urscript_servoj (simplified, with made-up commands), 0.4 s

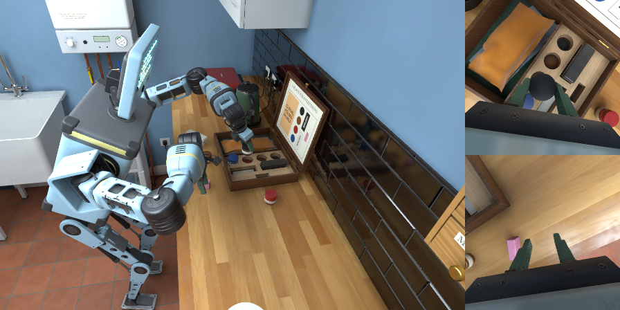R joints 134 38 -92 127 -87 90 -86, 418 -135 94, 21 -3 -98, -10 -100 1, 44. L joints 138 17 -103 85 -94 89 -79, 599 104 118, 33 23 -91, 57 -82 0, 49. Torso joints 398. Base. Camera 482 -946 885, 4 79 -62, 100 -2 3
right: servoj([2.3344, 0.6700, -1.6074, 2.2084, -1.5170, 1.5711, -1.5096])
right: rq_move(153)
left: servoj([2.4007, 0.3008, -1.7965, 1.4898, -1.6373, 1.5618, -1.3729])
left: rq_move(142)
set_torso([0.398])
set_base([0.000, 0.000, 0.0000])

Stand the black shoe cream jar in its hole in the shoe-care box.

right: servoj([2.3340, 0.3897, -1.6396, 2.1328, -1.5784, 1.5696, -1.1391])
left: servoj([2.3016, 0.2539, -1.7600, 1.0576, -1.6643, 1.3676, -2.0649])
left: rq_move(165)
